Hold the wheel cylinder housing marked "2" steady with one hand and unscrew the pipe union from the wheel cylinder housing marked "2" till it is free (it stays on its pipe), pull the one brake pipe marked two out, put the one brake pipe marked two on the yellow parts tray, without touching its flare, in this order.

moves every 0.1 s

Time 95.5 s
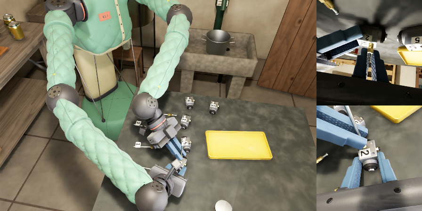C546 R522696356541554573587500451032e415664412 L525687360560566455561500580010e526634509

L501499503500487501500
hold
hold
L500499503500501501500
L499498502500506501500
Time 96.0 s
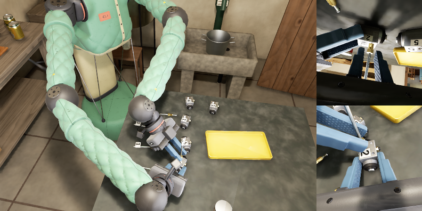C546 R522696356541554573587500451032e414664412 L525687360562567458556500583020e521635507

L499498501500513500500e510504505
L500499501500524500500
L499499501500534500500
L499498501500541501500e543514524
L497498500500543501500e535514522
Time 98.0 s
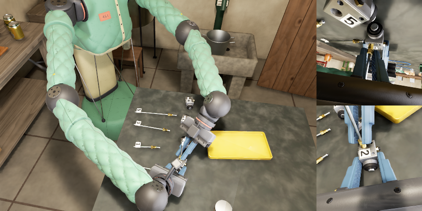C546 R522696356541554573587500451032e414664412 L523688360445567450568500427011e537656515

hold
hold
L499497501500495500500
L500497501499489500500e504501502
R500499503 L501497501499483500500
R500499503 L501497501500479500500
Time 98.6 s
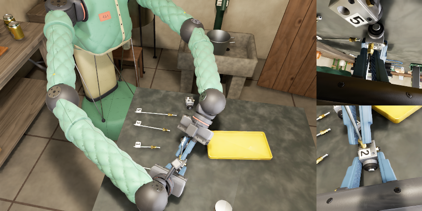C546 R522696356541554573587500451032e414664412 L523688360454567441578499438010e545656520

L501498501500476500500
L501498501500475500500
R499499503 L501498501500475501500
L501498501500476501500e496478496
L501498502500477501500
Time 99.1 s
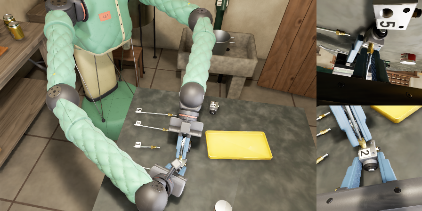C546 R522696356541554573587500451032e414664412 L523687360482566427597499475010e553644526

L501498502501477501500
L501498502501475501500
L501498502500472501500
L502498502500467501500e470503478
L502498502500462501500
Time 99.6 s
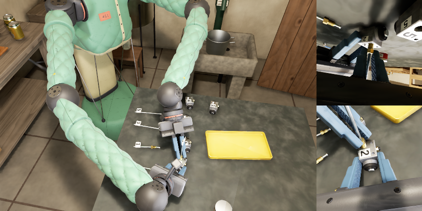C546 R522696356541554573587500451032e415664412 L524687360524567429595499531010e545633521

L502498502500460501500
L501498503499461501500
L501498503499466501500
R500499503 L501498503499476501510e451514476
L500498504499487501500
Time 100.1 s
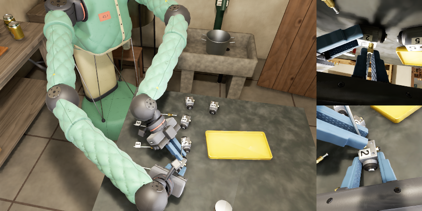C546 R522696356541554573587500451032e415664412 L525687360561566457558499582010e522634507

hold
L500498503
L500499502500501501500
L499499501500505501500
L499499501500511500500
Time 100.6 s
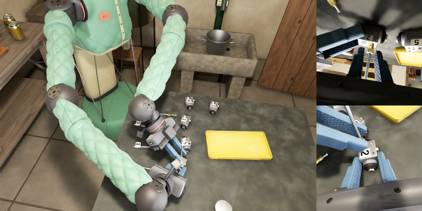C546 R522696356541554573587500451032e414664412 L525687360561567457557500582020e522633507

R500499503 L500499501500521500500
L499499501500531500500e536507518
L500499501500537500500
L498498500500541500500e537518522
L497498500500538501500
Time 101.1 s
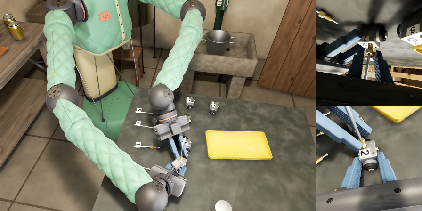C546 R522696356541554573587500451032e414664412 L524687360528567431593499537020e544634520

L497498501500532501500e516522510
R499499502 L498499501499528500500
L498498501499525500500
L499499502500523500500
L498498502500522500500
